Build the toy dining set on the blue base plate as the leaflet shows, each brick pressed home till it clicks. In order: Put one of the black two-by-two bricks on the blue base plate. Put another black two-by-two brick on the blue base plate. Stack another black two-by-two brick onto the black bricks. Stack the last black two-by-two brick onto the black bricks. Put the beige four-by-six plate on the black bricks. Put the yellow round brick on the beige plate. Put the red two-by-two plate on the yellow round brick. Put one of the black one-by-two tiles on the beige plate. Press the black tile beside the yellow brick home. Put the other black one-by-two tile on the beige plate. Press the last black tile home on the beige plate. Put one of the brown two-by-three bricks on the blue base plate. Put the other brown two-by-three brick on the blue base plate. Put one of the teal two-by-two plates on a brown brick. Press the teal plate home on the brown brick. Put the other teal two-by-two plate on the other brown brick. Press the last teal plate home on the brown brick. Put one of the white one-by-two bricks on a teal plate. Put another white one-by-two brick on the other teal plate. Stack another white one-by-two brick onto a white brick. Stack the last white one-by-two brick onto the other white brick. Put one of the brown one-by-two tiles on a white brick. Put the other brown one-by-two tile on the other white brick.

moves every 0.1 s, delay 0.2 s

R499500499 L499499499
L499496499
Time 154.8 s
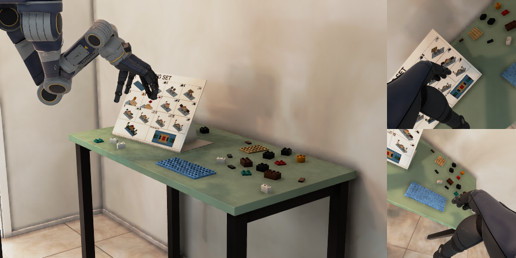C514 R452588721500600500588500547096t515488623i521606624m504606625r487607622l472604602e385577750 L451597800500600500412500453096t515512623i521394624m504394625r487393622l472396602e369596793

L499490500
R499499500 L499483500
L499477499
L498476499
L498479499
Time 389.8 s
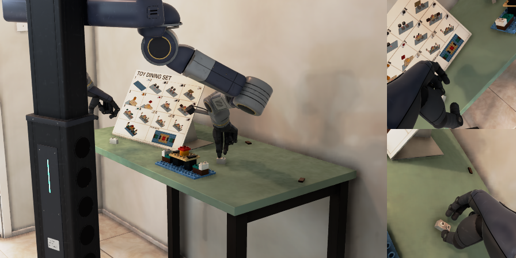C514 R524649770500600500533500595027t515526625i523567625m506568625r490540566l479539560e541579672 L414628809500600499407500464025t516481606i517425608m506457574r490460566l478461559e390618740

hold
Re495508497
Re485522491
Re478531488
Re473534490
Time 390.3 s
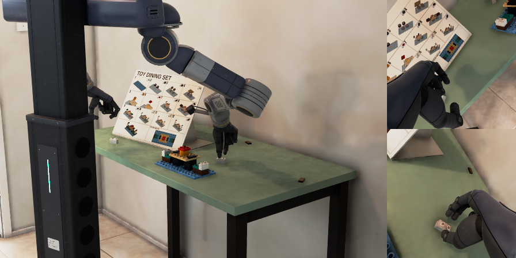C514 R524649770500600500533500595027t515526625i523567625m506568625r490540566l479539560e540580672 L414628809500600499407500464025t516481606i517425608m506457574r490460566l478461559e389618740

Re470533492
Re468531495
Re467529498
Re465527500
Re464525503
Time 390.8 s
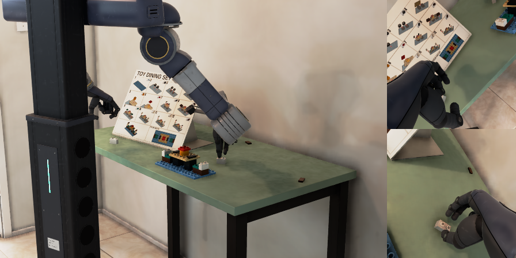C514 R524649770499600500533500595027t515526625i523567625m506568625r490540566l479539560e525598667 L414628809500600499407500464025t516481606i517425608m506457574r490460566l478461559e389617740

Re464522505
Re465519507
R499499500e466516509
Re469513510
Re472510510
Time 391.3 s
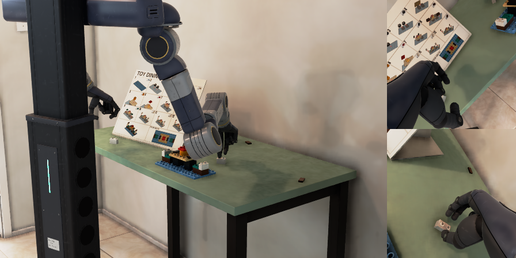C514 R524649770499600500533500595027t515526625i523567625m506568625r490540566l479539560e505611669 L414628809500600499407500464025t516481606i517425608m506457574r490460566l478461559e389618740

Re476507509
R500499499e482505507
hold
hold
hold
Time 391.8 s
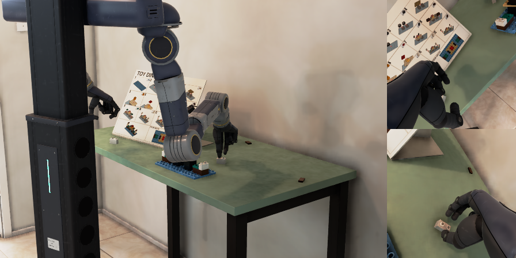C514 R524649770499600500533501595027t515526625i523567625m506568625r490540566l479539560e490616674 L414628809500600499407500464025t516481606i517425608m506457574r490460566l478461559e389618740

R500503499501501499500
R500508498
R499510498
R500509499t500503500i500498500m500497500
R500507500t501508498i500497499m500497499r500500499l500500499
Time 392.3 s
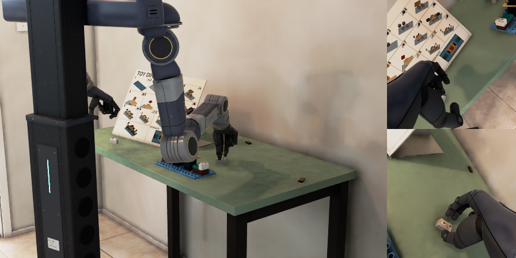C514 R524651769500600500533500594027t515526625i523567625m506568625r490540566l479539560e488617674 L414628809500600499407500464025t516481606i517425608m506457574r490460566l478461559e389618740

R500504500t500502500i500498500m500498500r500501500
R499501499t500507498i500497499m500497499r500500499
R499500499t499498501i500500501m500500501r500500501l501500500
hold
Rt500500501i500498501m500497501
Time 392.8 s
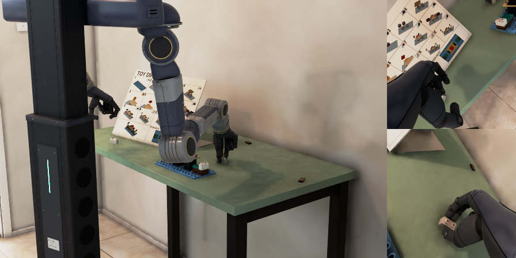C514 R524654769500600500533500594017t515532623i523564625m506564625r490540565l478539559e487617674 L414628809500600499407500464025t516481606i517425608m506457574r490460566l478461559e389618740

Rt500504500i500494500m500495500
Rt500506500i500493500m500494500
Rt500505500i500493500m500494500
Rt501506498i500496498m500497498r500500499
Rt502520492i498491496m500492495r500500497l500500498
Rt504532485i497486493m499486492
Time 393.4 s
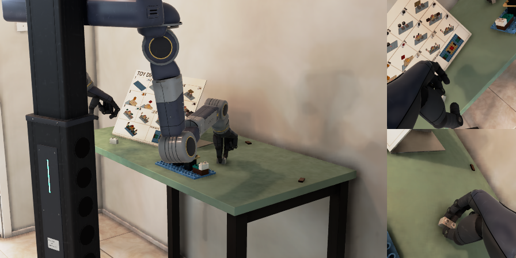C514 R524654770501600500533499594012t515532625i524559627m506560626r490540566l479539559e487617674 L414628809500600499407500464025t516481606i517425608m506457574r490460566l478461559e389618740

Rt505534484i497483493m499484492r500500497l501500497
Ri497482493r500500497
Rr500500497l501501498
Rr500500497l500500498
Rr500500497l500500498
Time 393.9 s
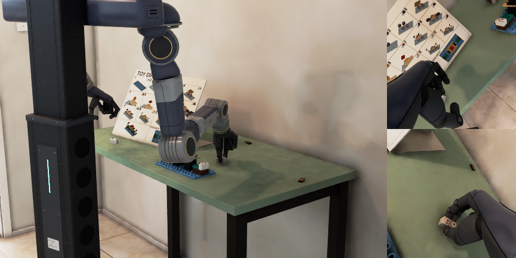C514 R524654769500600500533499594010t515535624i524559625m507560625r490540562l479539556e487617674 L414628809500600499407500464025t516481606i517425608m506457574r490460566l478461559e389618740

hold
R500498499r500501497l500501498
R500492499
R499485498500499500500
R496479492500494500500r500501499l500501499
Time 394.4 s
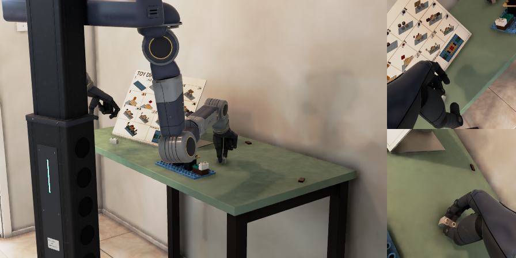C514 R524654769500600500533499594010t515535624i523559626m508560625r490540559l479540553e487617674 L414628809500600499407500464025t516481606i517425608m506457574r490460566l478461559e389618740

R493477485500489500500
R491481480500486500500
R491486478500484500500r499501499l500501499
R490490478500483500500
R490492478500483500500
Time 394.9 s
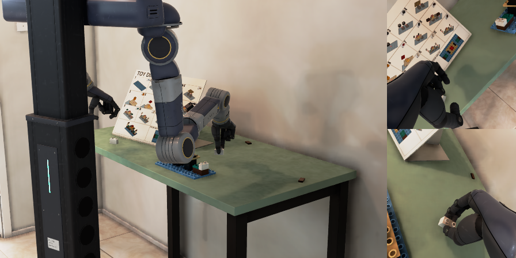C514 R521643763501600501516499599010t515535624i523559626m508560625r490541557l478541552e482617673 L414628809500600499407500464025t516481606i517425608m506457574r490460566l478461559e389618740

R490494478499483500500
R490495479499483500500
R491496479500483500500
R490497478500483501500
R490498478500483500500
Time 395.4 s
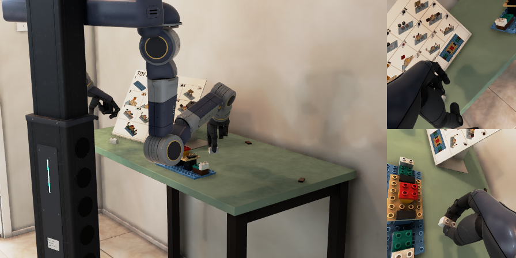C514 R515639751501600501483499599010t515535624i523559626m508560625r490542556l478542551e474618673 L414628809500600499407500464025t516481606i517425608m506457574r490460566l478461559e389618740

R490499478500483500500
R491499478499483500500
R491500479499484500500
R492501481500486500500
R493502484500488501500
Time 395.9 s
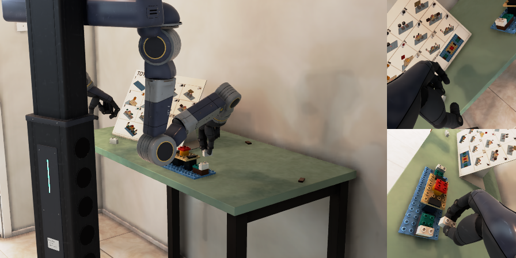C514 R510639740501600501455499589010t515535624i523559626m508560625r490542556l478542551e471618674 L414628809500600499407500464025t516481606i517425608m506457574r490460566l478461559e389618740

R495504489499492501500
R497506494499496500500
hold
R499501499
hold
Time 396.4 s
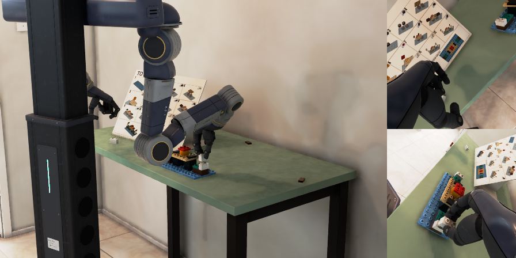C514 R507641733500600501439499579010t515535624i523559626m508560625r490542556l478542551e468617675 L414628809500600499407500464025t516481606i517425608m506457574r490460566l478461559e389618740

hold
R501501500501500502500
R502502500501500503500
R501502499
R500502499
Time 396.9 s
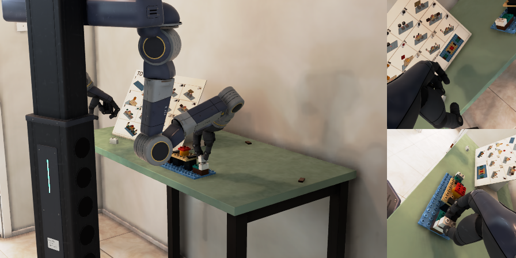C514 R507641734498600501439497579010t515535624i523559626m508560625r490542556l478542551e469618675 L414628809500600499407500464025t516481606i517425608m506457574r490460566l478461559e389618740

R499504499
R499505499
R499506499
R500507499
hold
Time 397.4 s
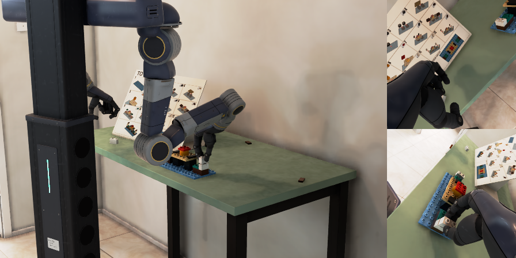C514 R507642733498600502439497579009t515535624i523559626m508559625r490542556l478542551e468617675 L413628809500600500407500464025t516481606i517425608m506457574r490460566l478461559e389618740

hold
R499505500
R499503500
Rt506533484r500501500
hold
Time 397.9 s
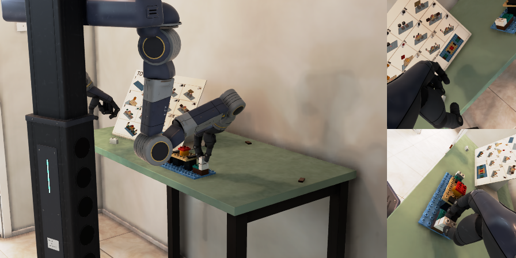C514 R507642733497600502439497579009t515535624i523559625m508559624r490542556l478542551e469617675 L413628809500600499407500464025t516481606i517425608m506457574r490460566l478461559e389618740

R499503499
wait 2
R499500499
R499497500
R499497500499500498500
R499498500498500497500
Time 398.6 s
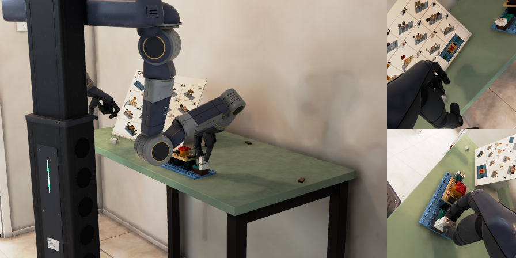C514 R507642733497600502439497579010t516535624i523559626m508559625r490543556l478542551e469618675 L414628809500600499407500464025t516481606i517425608m506457574r490460566l478461559e390618740

R499500500
R499502499
R499504499
R500505499500500499500
R500505499
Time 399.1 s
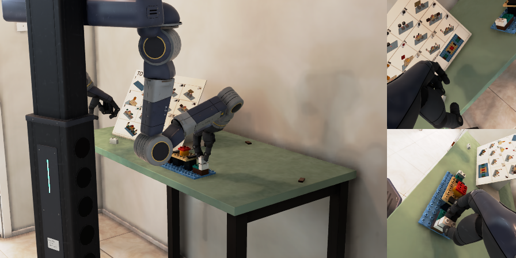C514 R507642734500600500439500579010t516535624i523559626m508559625r490543556l478542551e469617675 L414628809500600499407500464025t516481606i517425608m506457574r490460566l478461559e389618740

R500506499
hold
hold
R500502499
R500500499
R500500499
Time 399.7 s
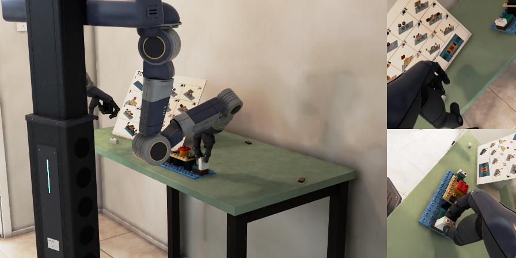C514 R507643734501600500439501579009t515535624i523559626m508559625r490543556l478542551e467617676 L413628809500600499407500464025t516481606i517425608m506457574r490460566l478461559e389618740

hold
R500500499
hold
Rt504525489i498487495m498487494 L500499500t500501500i500499500
Rt501509497i499495498m499496498 L500498503500503500500
Rt500499500i500501500m500501500 L501497507500506500500
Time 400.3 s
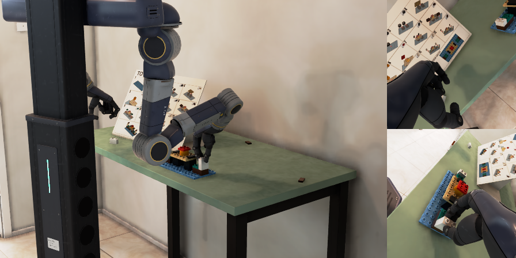C514 R507643734501600500439501579010t516535624i523559626m508559625r490543556l478542551e468617675 L414628809500600499407500464025t516481606i517425608m506457574r490460566l478461559e390618740

Rt500498500i500502500m501502500 L502498514501510500500
Rt500497500i500503500m501503500 L503500520500514500500
Rt500497500i500504500m500504500 L503502523500517500500
R500499499t500495500i500506500m499506500r500500503l501498502 L502504524500518500500
R500492499i500504500m499503500r500499504l500499503 L502506524500517500500
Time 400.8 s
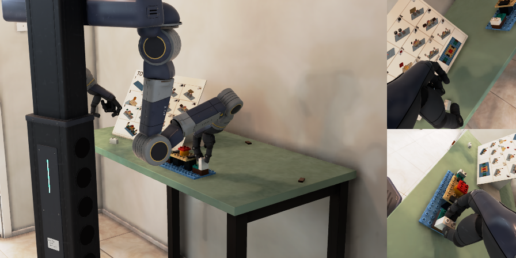C514 R507643734501600500439501579016t515531624i524562626m508563625r490543556l478542551e467617675 L415627817500600499402500482026t516482606i517424608m506457574r490460566l478461559e391616750

R501483499r500498507l500499504 L503508524501517499500
R507475498500505500500m499500500r500499504l500499503 L503512524501518499500
R514470497500510501500r500501503l501497504 L503516524500518500500
R520475496500514501500r500500502l501498503 L504523524501518500500
R524484495500517500500r500500502l501500503e517499493 L504530522501516500500
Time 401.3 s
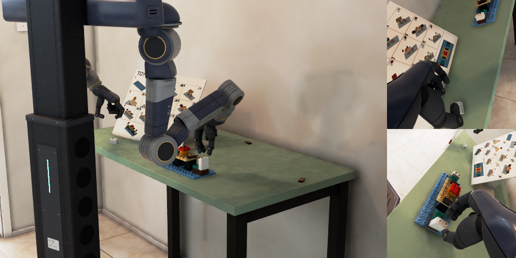C514 R510633733500600499445501584025t515527624i524567626m506567625r490541563l478539556e475618673 L417634833500600499402500520026t516482606i517424608m506457574r490460566l478461559e391609772

R525490494501518500500l500500502 L502534516500512500500
R525493494501517500500r500499501l500500501 L500533509501508500500
R525495494500517500500r500499501l500500501 L500525504
R525497494500517500500 L500516500
R523499495500516500500r500500501 L500508499500500500500
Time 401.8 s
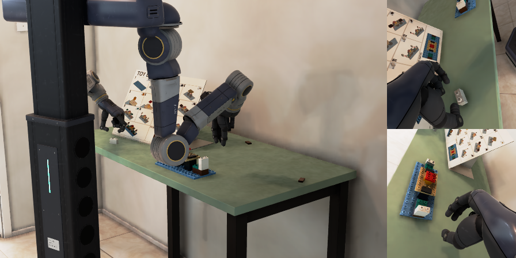C514 R523627731500600500472500596025t515527624i524567626m506567625r490541565l478538559e481617671 L418650841500600500408500540026t516482606i517424608m506457574r490460566l478461559e390603780

R519500496500513500500
R513501497500509499500
R508502498500506499500
R503501498
L500499499
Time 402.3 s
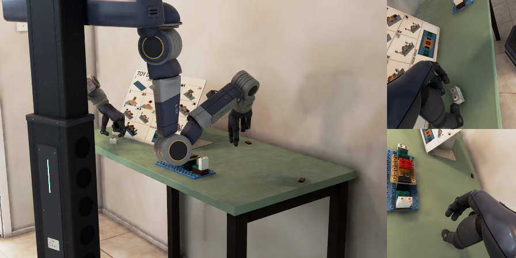C514 R533627729500600500496500600025t515527624i524567626m506567625r490540566l478539560e483617671 L418653841500600499408500540026t516482606i517424608m506457574r490460566l478461559e390603780

hold
hold
L501503499
L502507498501501500500
L501509498
L500509499t500498500
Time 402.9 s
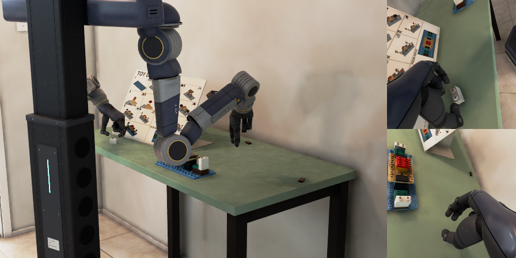C514 R534627729500600500498500600025t515527624i524567626m506567625r490540566l478539560e483617671 L418654841500600500408500540026t516482606i517424608m506457574r490460566l478461559e390603780

L499507499t500497500i500503499m500500499
L499504499t500498500i500502500m501500500
Lt500498499i500503499m500500499
L500500499t501500500i500500501m500500501
Lt500499500i500503500m500500499r500500499
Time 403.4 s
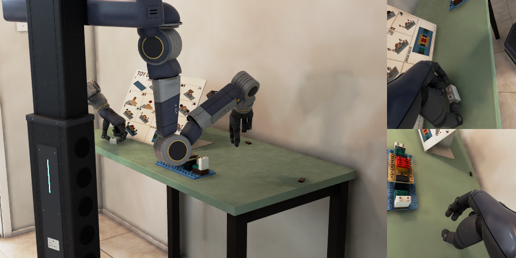C514 R534627729500600500498500600025t515527624i524567626m506567625r490540566l478539560e483617671 L419658841500600500409500540023t516480606i517426607m506457574r490460566l478461559e390603780

Lm500500501r500500501
Lt501495500i501505500
Li501505500r500500501
Lt501496500i501505500
Lt500501500i500501500
Lt499498499i500504498m500500498r500500498l501500499
